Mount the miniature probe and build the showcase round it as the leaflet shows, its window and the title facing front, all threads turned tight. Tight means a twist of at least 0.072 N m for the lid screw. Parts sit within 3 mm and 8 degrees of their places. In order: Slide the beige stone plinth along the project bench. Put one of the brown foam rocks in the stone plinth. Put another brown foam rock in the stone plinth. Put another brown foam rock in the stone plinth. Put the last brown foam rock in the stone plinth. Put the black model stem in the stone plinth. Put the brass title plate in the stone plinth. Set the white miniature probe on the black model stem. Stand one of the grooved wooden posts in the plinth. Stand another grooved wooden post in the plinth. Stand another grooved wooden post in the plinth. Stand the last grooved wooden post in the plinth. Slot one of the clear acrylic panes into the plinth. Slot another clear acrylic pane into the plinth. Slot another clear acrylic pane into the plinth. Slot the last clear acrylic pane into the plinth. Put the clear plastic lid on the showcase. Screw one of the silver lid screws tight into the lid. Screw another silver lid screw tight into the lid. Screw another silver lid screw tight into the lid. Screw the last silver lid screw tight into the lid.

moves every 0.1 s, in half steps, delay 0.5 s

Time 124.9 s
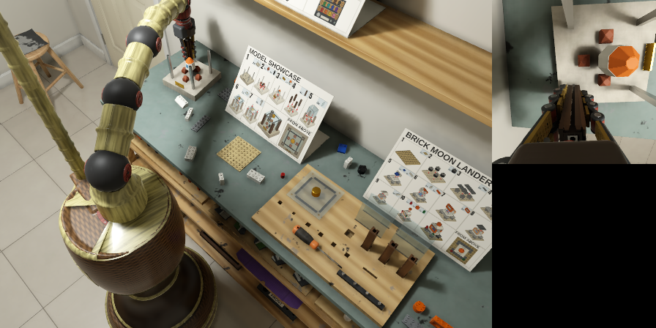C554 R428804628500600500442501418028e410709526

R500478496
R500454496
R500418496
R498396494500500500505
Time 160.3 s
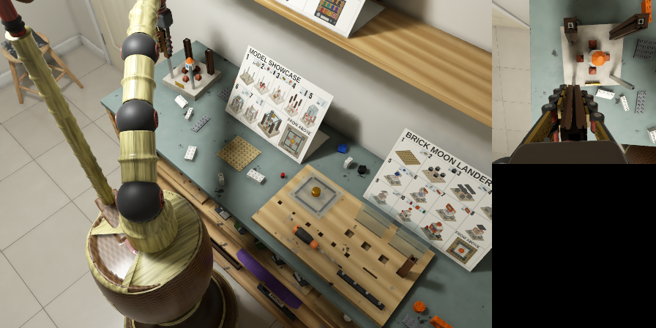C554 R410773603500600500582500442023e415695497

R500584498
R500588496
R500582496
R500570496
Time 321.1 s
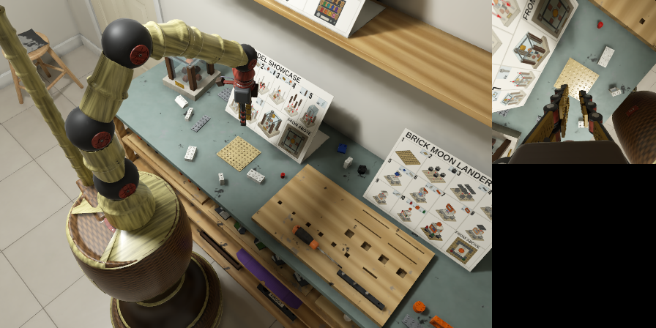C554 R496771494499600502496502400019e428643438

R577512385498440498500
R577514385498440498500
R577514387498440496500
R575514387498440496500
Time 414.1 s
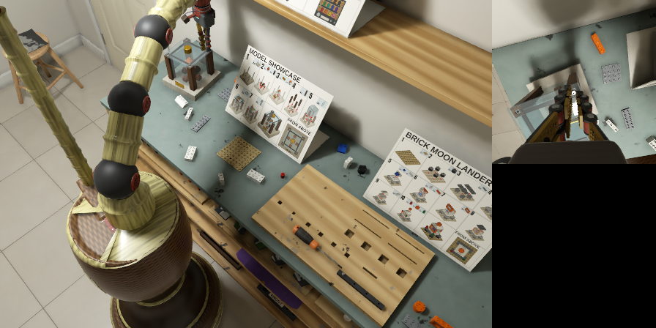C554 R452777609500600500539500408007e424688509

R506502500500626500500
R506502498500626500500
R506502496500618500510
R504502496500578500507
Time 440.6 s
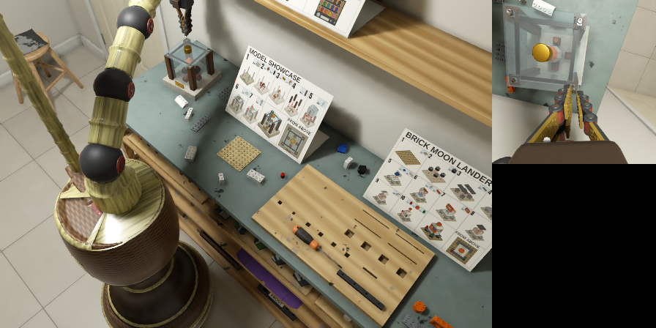C554 R429770630500600500410500544007e406691526

R500492492
R502494490
hold
hold
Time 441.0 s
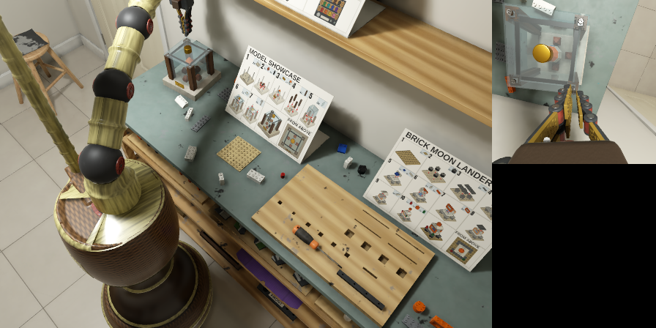C554 R429771630500600500410500544007e406692526

hold
hold
R498502496500498500500
R498510496
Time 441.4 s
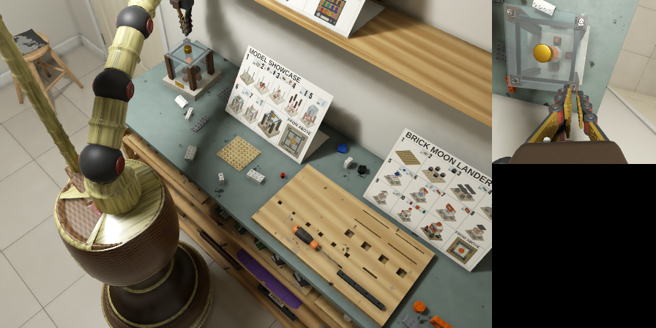C554 R429770630500600501410500544007e406691526

R498514496
R500512496
R500504496
hold
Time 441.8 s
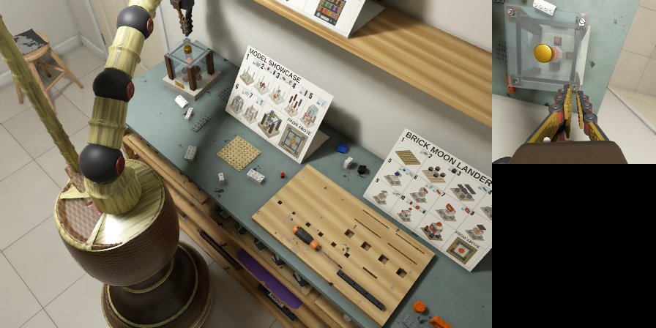C554 R429771630500600500410500544007e406691526

hold
hold
hold
R498502496
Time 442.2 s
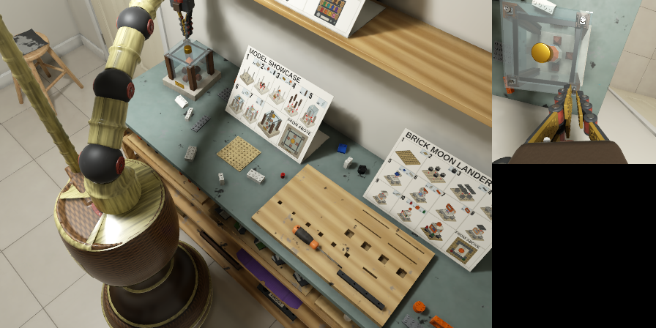C554 R429774630500600500410500543007e406692526

R498506496
R498506494
R500502496
hold
hold
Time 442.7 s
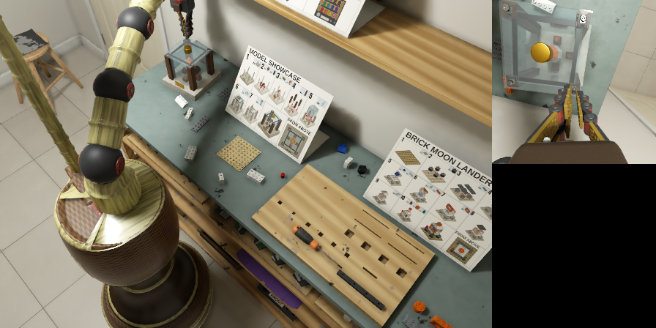C554 R429774630500600500410500543007e406692526

R500498496
R498502496
hold
hold
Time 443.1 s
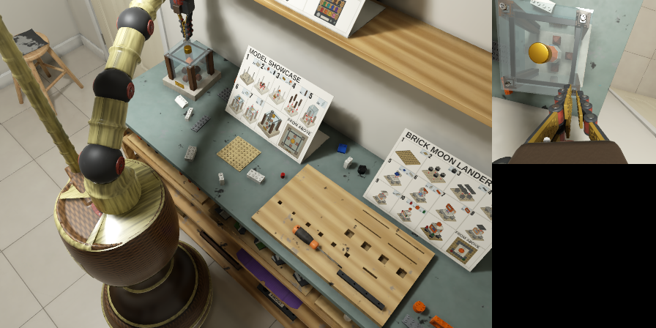C554 R429776630500600500410500543007e406693527

R502500494500548500500
R504500492500598500500
R504500490500624500500
R502500490500626500500
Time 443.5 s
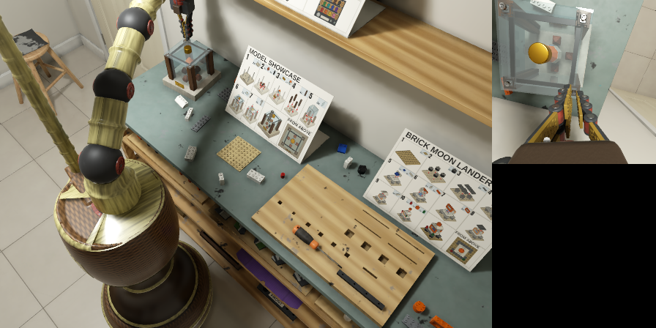C554 R429776630500600500410500543007e406693527

R500500490500626500500
R498500490500626500500
R498500490500626500500
R496500492500626500500
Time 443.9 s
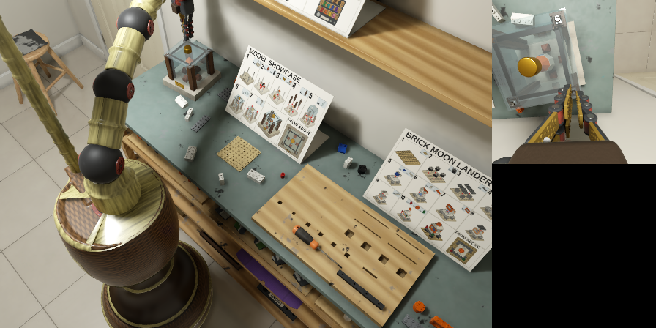C554 R430776629500600500446500584007e407692526

R494500492500626500500
R494500494500624500500
R492500494500624502500
R492500496502626502500
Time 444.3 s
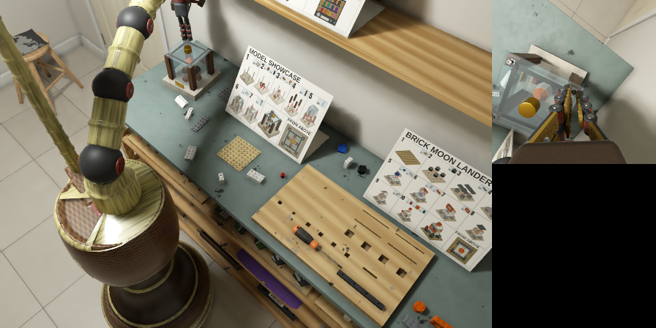C554 R430776627500600500533500594007e407690525

R492500498502626500500
R492500500500626500500
R494500502500626502500
R494500502502626502500
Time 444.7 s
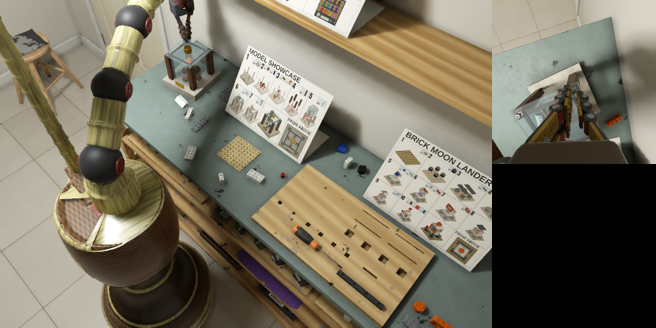C554 R429776626500600500594500534007e406689524

R496500502502626500500
R498500504502626500500
R498500504502626500500
R500500504502624500500
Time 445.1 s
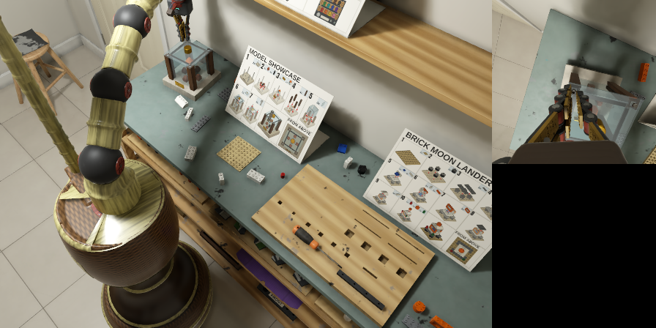C554 R427776627500600500585500447007e405689525

R502500504502624500500
R504500502502626500500
R504496502502626500500
R506494500502618500500
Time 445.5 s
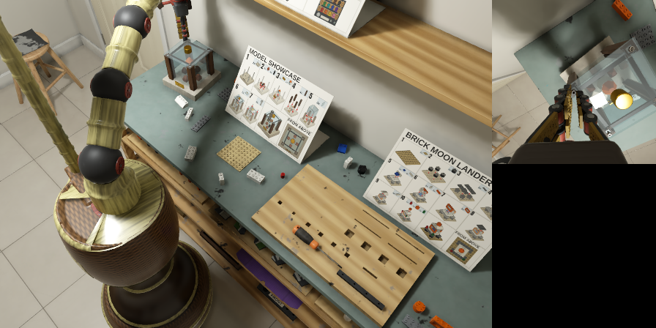C554 R426776628500600500511500401007e405690525

R504492498500576500500
hold
hold
R500492496502500498500
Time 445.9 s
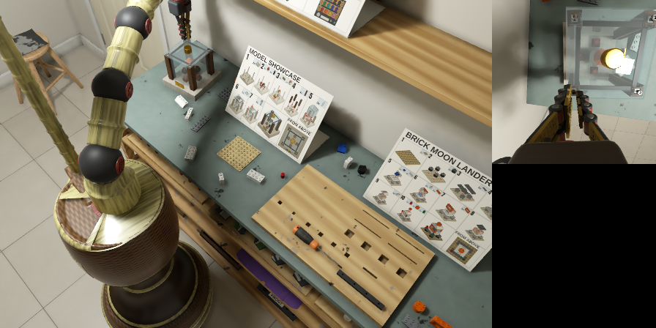C554 R427776629500600500429500429007e405692526

hold
hold
R500492496500500500510
R500492496500500500507
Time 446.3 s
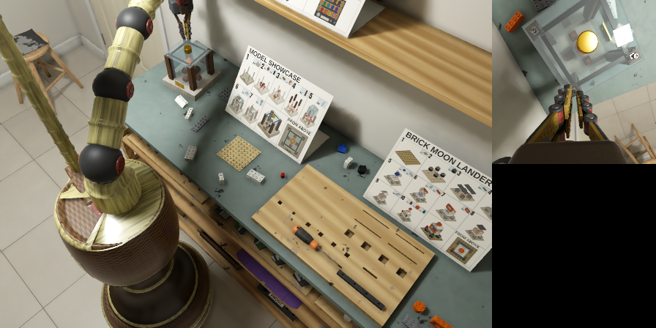C554 R427776630500600500410500457007e406692526

hold
hold
R498500494500492500500
R496500494500450500500
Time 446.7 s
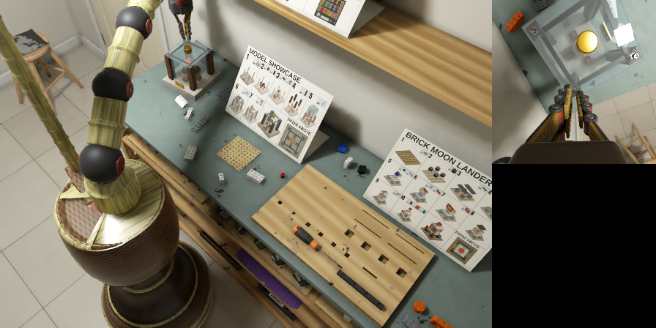C554 R427776630500600500410500457007e406692526

R494498494500404500500
R494496492500380500500
R495496488500376500500
R497496488500376500500
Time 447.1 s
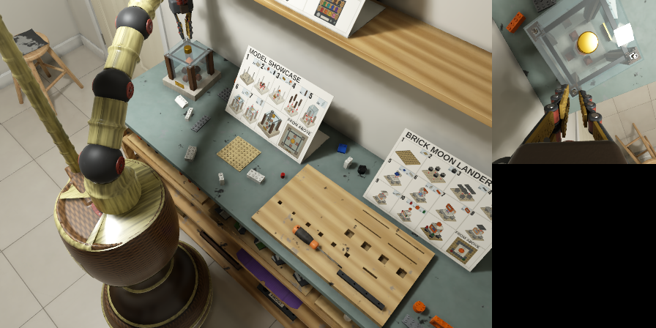C554 R428776630500600500411500455016e406692526

R499496488500376500500
R500496490500374500500
R502498490500374500500
R504498490500376500500
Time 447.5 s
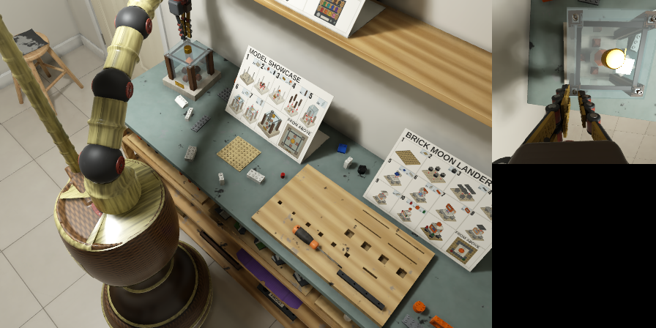C554 R427776629500600500467500406015e405690526

R504496490500376500500
R504494492502376500500
R506494494502376500500
R506494496500376498500
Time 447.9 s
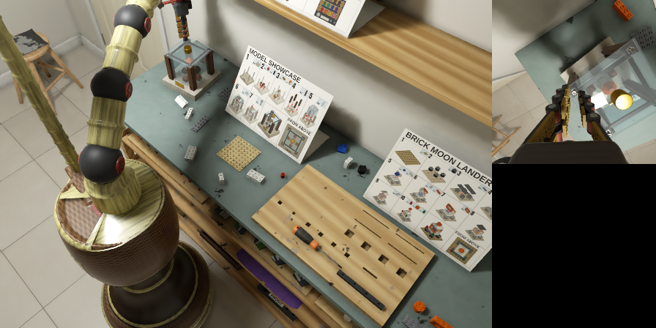C554 R427776627500600500554500416015e405689525

R506496496500376498500
R506496498500374500500
R506496500500374500500
R504496502500376500500
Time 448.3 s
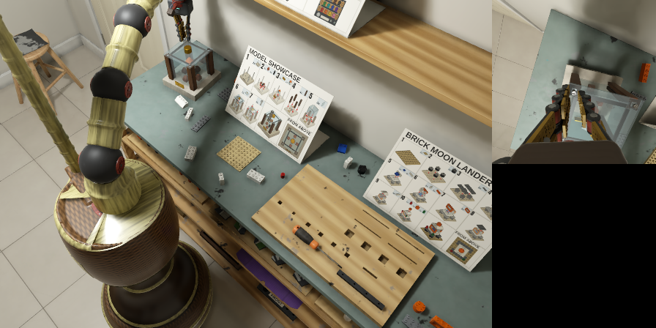C554 R428776627500600501599500489015e406688524

R502498500500376498500
R500496502500376498500
R498494502502376500500
R498496502500376500500
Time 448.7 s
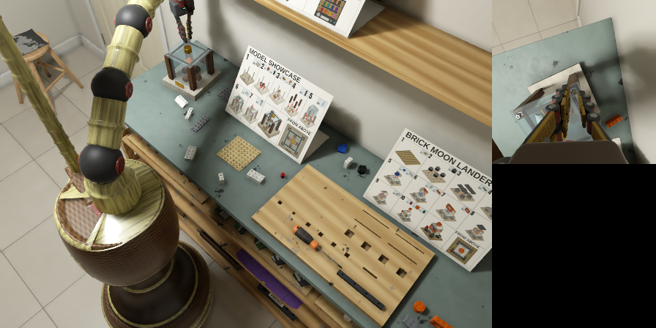C554 R429776627500600500570500571015e406689524

R498498502500374500485
R496498502500374500500
R494498500502384500500
R496496498502426500500
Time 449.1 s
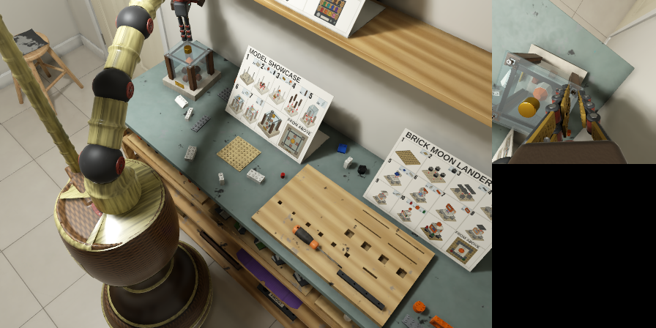C554 R430776628500600500488500599015e406691525

hold
R500496496500496500500
hold
hold
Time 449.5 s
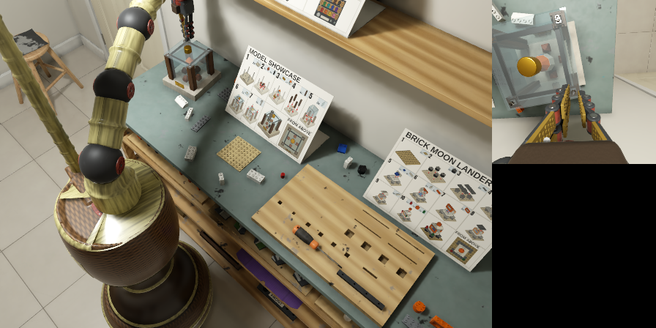C554 R429776630500600500416500554015e406692526

hold
R502496494500550500500
R504496492500600500500
R504496490500622500500
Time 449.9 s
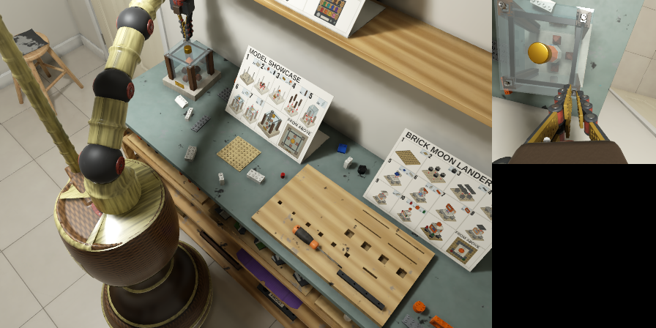C554 R429776630500600500410500543008e406692526

R502496490500624500500
R500496490500624500500
R498496490500624500500
R496498490500624500500
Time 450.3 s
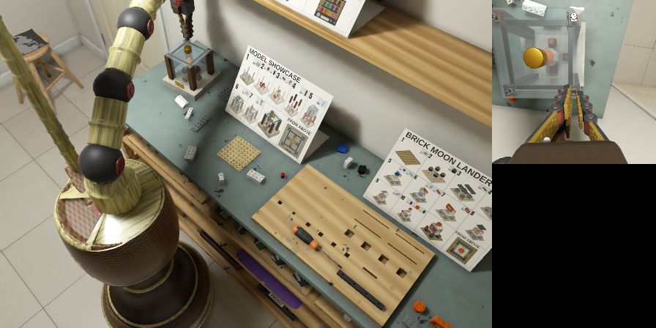C554 R429776629500600500430500571007e407692526

R496498492500624500500
R494498492500624500500
R494498494500626500500
R492498494500626502500
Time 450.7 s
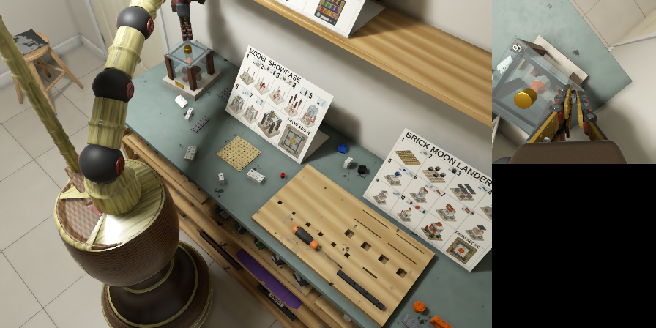C554 R430776628500600500511500599007e407690525

R492498496502624502500
R492498498502624500500
R492498500500624500500
R494498502500624502500
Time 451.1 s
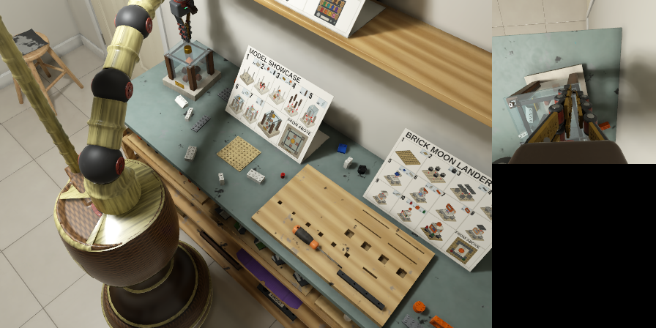C554 R429776627501600500585499553007e406689524

R494498502502624500500
R496498504502626500500
R498498504502626500500
R500498504502624500500
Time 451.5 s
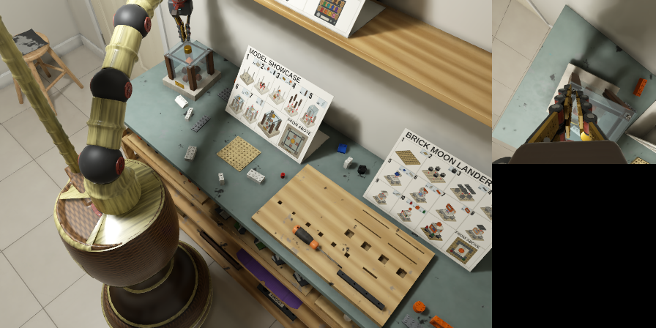C554 R428776626501600500594499467007e405689524

R500498504502624500500
R502498504502624500500
R504498502502624500500
R504498502502624500500
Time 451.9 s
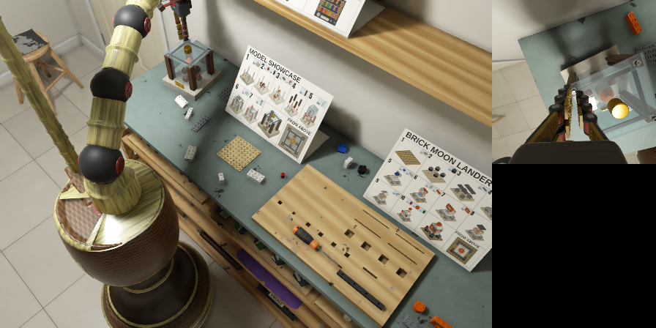C554 R427776627500600500532500405007e405690525

R506498500500616500510
R504498498500574500507
R502496496500530498500
R500496496
